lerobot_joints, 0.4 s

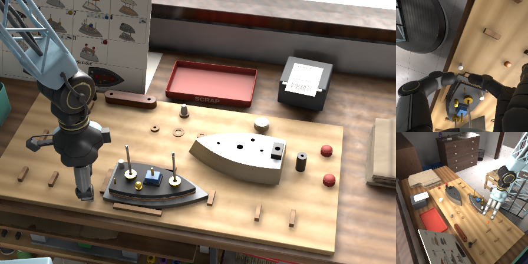R joints -2 30 -22 136 35 19 -54, 484 -139 73, 1 0 -100, 100 5 1, 24, tips 0 -25 158, 30 124 157, 0 22 161, -30 122 160. Torso joints 520. Base. Camera -401 -324 1088, 71 -5 -71, -8 -100 -2
{"j1.pos": -1.7, "j2.pos": 29.9, "j3.pos": -22.3, "j4.pos": 135.6, "j5.pos": 34.6, "j6.pos": 19.1, "j7.pos": -53.9, "grip.pos": 16, "thumb_x.pos": 0.0, "thumb_y.pos": -25.2, "thumb_z.pos": 158.1, "index_x.pos": 30.3, "index_y.pos": 124.0, "index_z.pos": 157.3, "middle_x.pos": 0.0, "middle_y.pos": 22.4, "middle_z.pos": 160.6, "ring_x.pos": -30.3, "ring_y.pos": 121.8, "ring_z.pos": 159.6, "t1.pos": 519.6, "forward.pos": 0.0, "left.pos": 0.0, "turn_left.pos": 0.0}

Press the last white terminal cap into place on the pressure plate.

{"j1.pos": -1.6, "j2.pos": 30.1, "j3.pos": -22.1, "j4.pos": 135.6, "j5.pos": 34.7, "j6.pos": 19.2, "j7.pos": -53.9, "grip.pos": 16, "thumb_x.pos": 0.0, "thumb_y.pos": -25.0, "thumb_z.pos": 158.2, "index_x.pos": 30.3, "index_y.pos": 123.9, "index_z.pos": 157.5, "middle_x.pos": 0.0, "middle_y.pos": 22.6, "middle_z.pos": 160.5, "ring_x.pos": -30.3, "ring_y.pos": 126.2, "ring_z.pos": 156.1, "t1.pos": 519.7, "forward.pos": 0.0, "left.pos": 0.0, "turn_left.pos": 0.0}
